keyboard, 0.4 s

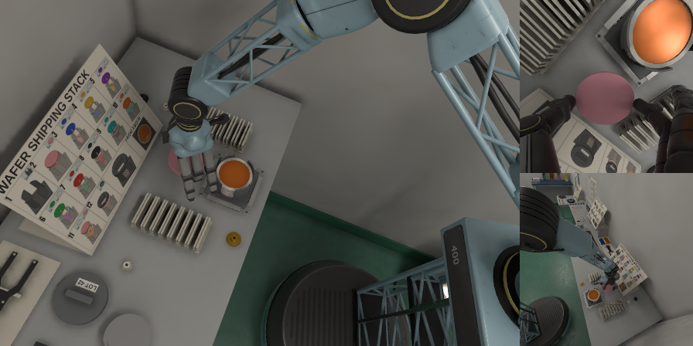R -22 915 481, -1 100 1, 42 1 -91, 94, tips 0 -62 176, 30 107 170, 0 55 178, -30 106 171. Camera 1008, 17 88 44, 98 -19 0

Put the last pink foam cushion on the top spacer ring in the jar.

> d94 r34 s18 e29 x14 index 0 -7 4 ring 0 -5 3
